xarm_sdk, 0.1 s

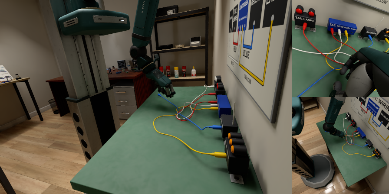R 389 71 59, -7 32 -95, 93 -32 -17, 10, tips 17 29 106, 17 65 108, 7 43 74. Base. Camera 716 -506 298, -58 75 -33, 81 57 -12
arm.set_servo_cartesian([389.4, 71.4, 59.3, -169.5, -15.9, 68.3])
arm.set_gripper_position(88)
arm.move_thumb(17.3, 29.1, 106.5)
arm.move_index(17.4, 64.9, 108.0)
arm.move_middle(6.6, 43.3, 74.4)
base.move(0.0, 0.0, 0.0)

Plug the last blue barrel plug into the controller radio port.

arm.set_servo_cartesian([346.3, 109.4, 55.8, -173.3, -13.4, 83.7])
arm.set_gripper_position(87)
arm.move_thumb(17.4, 29.2, 106.5)
arm.move_index(17.1, 65.6, 108.1)
arm.move_middle(6.6, 43.3, 74.6)
